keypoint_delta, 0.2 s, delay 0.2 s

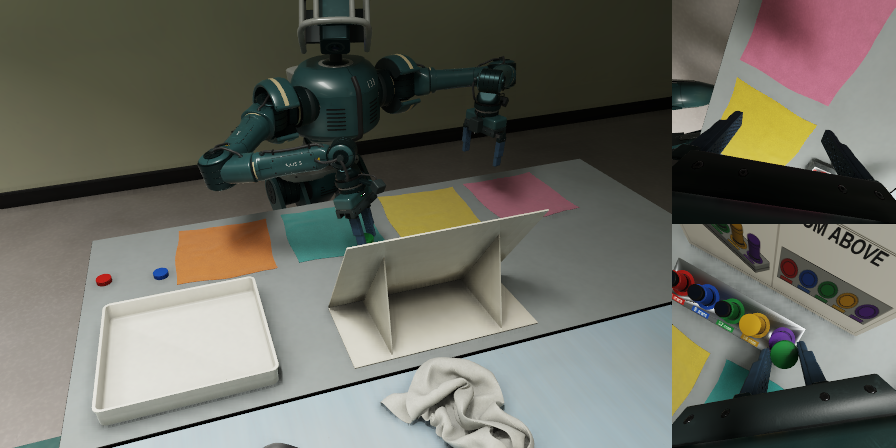R 54 687 1051, 25 96 -15, -52 0 -86, 36. L 395 637 1385, 0 100 1, 52 1 -85, 110. Base. Camera 807, -1 53 85, 100 2 0

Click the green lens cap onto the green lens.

R589501529475499455506499521 L500500500 B500500500
